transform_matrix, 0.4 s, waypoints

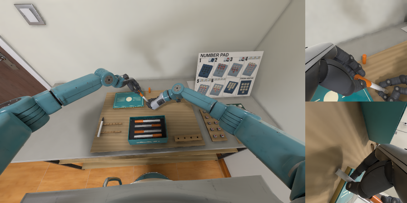R 564 -4 846, 64 55 -54, -73 66 -18, 0, tips 15 35 124, 16 56 125, 7 45 63. L 591 55 921, -20 -55 -81, -98 11 16, 5, tips 15 -36 124, 24 -56 125, 6 -58 125. Base. Camera 131 -5 1392, 62 -4 -78, -6 -100 0
right matrix: -0.253 -0.729 0.636 0.564 -0.510 0.659 0.553 -0.004 -0.822 -0.184 -0.539 0.846; gripper: 0.000; thumb: 0.015 0.035 0.124; index: 0.016 0.056 0.125; middle: 0.007 0.045 0.063
left matrix: 0.000 -0.981 -0.196 0.591 -0.827 0.110 -0.552 0.055 0.563 0.162 -0.811 0.921; gripper: 0.005; thumb: 0.015 -0.036 0.124; index: 0.024 -0.056 0.125; middle: 0.006 -0.058 0.125
base: 0.000 0.000 0.000

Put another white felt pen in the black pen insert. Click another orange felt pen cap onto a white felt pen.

right matrix: -0.254 -0.729 0.636 0.565 -0.510 0.659 0.553 -0.004 -0.822 -0.184 -0.539 0.845; thumb: 0.018 0.046 0.121; index: 0.018 0.046 0.122
left matrix: 0.000 -0.980 -0.199 0.589 -0.826 0.112 -0.552 0.053 0.563 0.165 -0.810 0.917; gripper: 0.009; thumb: 0.015 -0.033 0.124; index: 0.024 -0.057 0.125; middle: 0.006 -0.059 0.125
